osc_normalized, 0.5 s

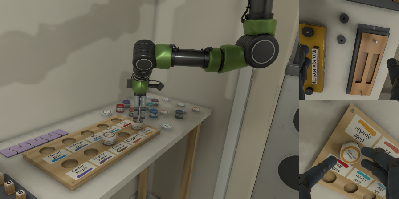R 363 -104 68, -1 2 -100, -65 76 2, 41, tips 0 -30 144, 12 29 147, -12 28 147. L 409 640 118, -7 -8 -99, -100 -5 7, 126, tips 0 75 145, 12 -74 147, -12 -74 147. Base. Camera -63 523 378, 49 -81 -31, -84 -54 8

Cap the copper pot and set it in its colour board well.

[0.030, -0.665, 0.065, 0.000, 0.000, 0.000, 0.27, 0.000, -0.006, 0.006, 0.000, 0.019, 0.000, 0.000, 0.019, 0.000, -0.001, -0.002, 0.002, 0.000, 0.000, 0.000, -1.00, 0.000, 0.000, 0.000, 0.000, 0.000, 0.000, 0.000, 0.000, 0.000, 0.000, 0.000, 0.000]
